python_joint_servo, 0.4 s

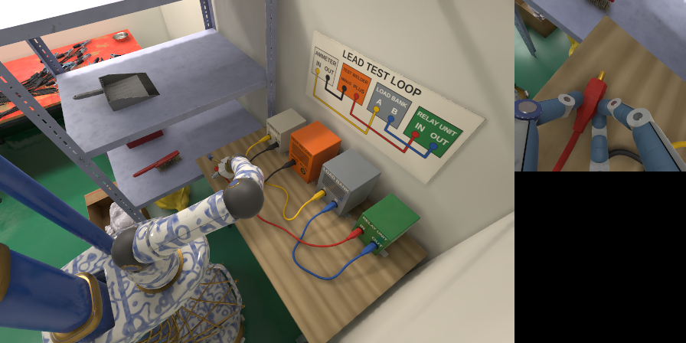R joints 25 63 59 114 -28 21 28, 429 302 844, -10 63 -77, 99 15 0, 10, tips 0 -30 145, 4 1 147, -5 1 147. Torso joints 529. Base. Camera 246 -379 1708, 29 54 -79, 85 -52 -5
arm.servo_j([0.440, 1.098, 1.023, 1.988, -0.484, 0.365, 0.487])
arm.gripper.move(0.010)
arm.move_thumb(0.000, -0.030, 0.145)
arm.move_index(0.004, 0.001, 0.147)
arm.move_middle(-0.005, 0.001, 0.147)
torso.move(0.529)
base.move(0.000, 0.000, 0.000)

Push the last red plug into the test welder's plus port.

arm.servo_j([0.454, 1.092, 1.057, 1.946, -0.464, 0.426, 0.477])
arm.gripper.move(0.041)
arm.move_thumb(0.000, 0.004, 0.127)
arm.move_index(-0.035, -0.021, 0.101)
arm.move_middle(0.035, -0.021, 0.101)
